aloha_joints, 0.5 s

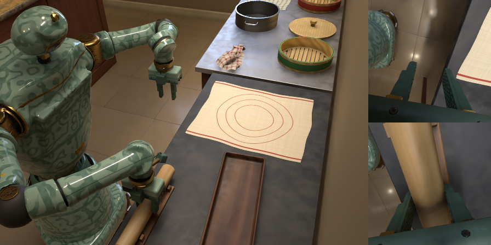R joints 112 42 -95 98 -121 107 -66, 564 -207 42, -1 0 -100, 100 -4 -1, 44. L joints 104 52 -69 124 148 -134 32, 454 218 115, 1 0 -100, 100 0 1, 40. Torso joints 166. Base. Camera 903 -685 865, -30 69 -66, 93 35 -5
[1.813, 0.914, -1.210, 2.157, 2.579, -2.339, 0.550, 0.37, 1.955, 0.727, -1.656, 1.706, -2.105, 1.867, -1.151, 0.40, 0.166, 0.000, 0.000, 0.000]

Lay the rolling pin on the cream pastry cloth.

[1.813, 0.914, -1.209, 2.158, 2.578, -2.338, 0.550, 0.37, 2.070, 0.716, -1.649, 1.683, -2.060, 1.970, -1.215, 0.31, 0.166, 0.000, 0.000, 0.000]
